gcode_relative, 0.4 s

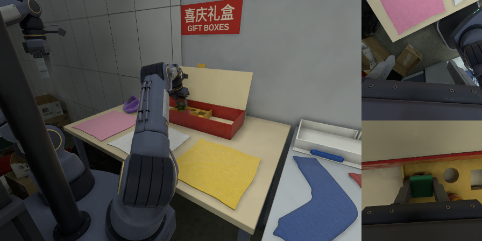R 706 11 52, 37 -6 -93, -16 -99 -1, 41. L 251 381 304, 0 0 -100, -64 -77 0, 110. Base. Camera -185 -408 433, 81 39 -44, 42 -91 -3

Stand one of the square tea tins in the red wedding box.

T1 G91 G1 X0.0 Y0.0 Z0.0 A0.0 B0.0 C0.0 S56.4
